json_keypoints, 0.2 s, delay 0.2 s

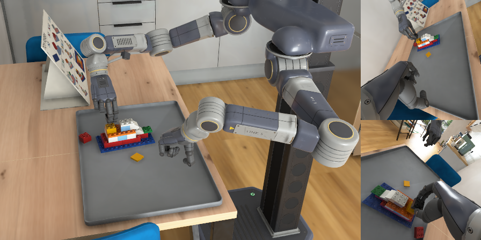R 575 -23 119, -1 0 -100, -12 99 0, 26, tips 15 27 124, 24 68 125, 7 68 125, -10 43 56, -22 42 51. L 419 291 141, 0 0 -100, -58 82 0, 26, tips 16 -19 106, 16 -75 107, 7 -43 74, -10 -40 66, -21 -40 59. Base. Camera 664 1242 907, -21 -81 -54, -97 24 2
{"right": {"points": [575.9, -23.2, 238.7, 577.6, -45.5, 118.7, 572.0, -0.1, 118.8], "thumb": [14.9, 27.3, 124.0], "index": [23.8, 68.0, 125.2], "middle": [6.6, 68.2, 124.9], "ring": [-10.0, 42.8, 55.8], "little": [-21.9, 41.8, 50.8]}, "left": {"points": [418.2, 291.2, 261.0, 405.4, 309.8, 141.0, 431.7, 272.6, 141.1], "thumb": [15.9, -18.6, 106.5], "index": [16.3, -75.2, 107.3], "middle": [6.6, -43.2, 73.6], "ring": [-9.8, -40.3, 66.0], "little": [-21.1, -39.5, 59.4]}, "base": [0.0, 0.0, 0.000]}

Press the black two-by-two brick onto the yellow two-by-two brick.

{"right": {"points": [577.0, -23.6, 217.6, 578.6, -38.8, 97.6, 574.9, -8.1, 97.7], "thumb": [17.8, 54.1, 114.4], "index": [22.1, 54.4, 121.3], "middle": [5.9, 54.7, 119.9], "ring": [-10.3, 42.2, 55.9], "little": [-21.3, 41.1, 51.3]}, "left": {"points": [418.0, 290.7, 261.3, 405.3, 309.3, 141.3, 431.5, 272.3, 141.3], "thumb": [15.8, -18.6, 106.5], "index": [16.2, -75.1, 106.8], "middle": [6.6, -43.5, 73.0], "ring": [-9.8, -40.5, 65.8], "little": [-21.7, -39.5, 59.6]}}
